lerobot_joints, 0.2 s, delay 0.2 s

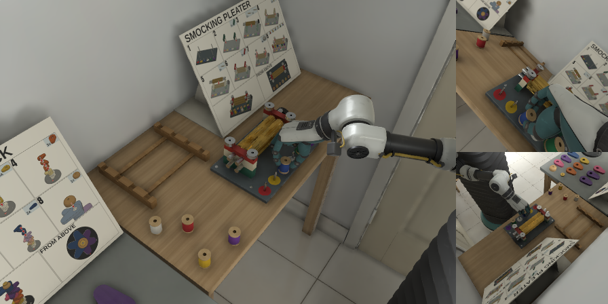R joints -3 11 100 -2 -54 21, 453 -317 48, 12 -1 -99, 96 -26 12, 20, tips 15 28 124, 24 62 126, 6 64 126, -10 43 56, -22 42 51. Torso joints 408. Base. Camera 536 402 789, 6 -70 -71, -99 -12 3
{"j1.pos": -3.5, "j2.pos": 11.1, "j3.pos": 100.0, "j4.pos": -2.2, "j5.pos": -53.6, "j6.pos": 21.2, "grip.pos": 21, "thumb_x.pos": 14.6, "thumb_y.pos": 27.6, "thumb_z.pos": 124.2, "index_x.pos": 24.3, "index_y.pos": 62.1, "index_z.pos": 125.7, "middle_x.pos": 5.7, "middle_y.pos": 63.7, "middle_z.pos": 125.5, "ring_x.pos": -10.4, "ring_y.pos": 43.0, "ring_z.pos": 55.7, "little_x.pos": -22.1, "little_y.pos": 42.0, "little_z.pos": 51.1, "t1.pos": 407.7, "forward.pos": 0.0, "left.pos": 0.0, "turn_left.pos": 0.0}

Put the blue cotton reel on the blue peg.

{"j1.pos": -3.5, "j2.pos": 11.1, "j3.pos": 100.0, "j4.pos": -2.2, "j5.pos": -53.6, "j6.pos": 21.2, "grip.pos": 37, "thumb_x.pos": 14.5, "thumb_y.pos": 20.5, "thumb_z.pos": 124.3, "index_x.pos": 24.5, "index_y.pos": 71.7, "index_z.pos": 125.8, "middle_x.pos": 5.7, "middle_y.pos": 71.3, "middle_z.pos": 125.7, "ring_x.pos": -9.4, "ring_y.pos": 40.0, "ring_z.pos": 58.7, "little_x.pos": -21.1, "little_y.pos": 40.0, "little_z.pos": 56.1, "t1.pos": 407.7, "forward.pos": 0.0, "left.pos": 0.0, "turn_left.pos": 0.0}
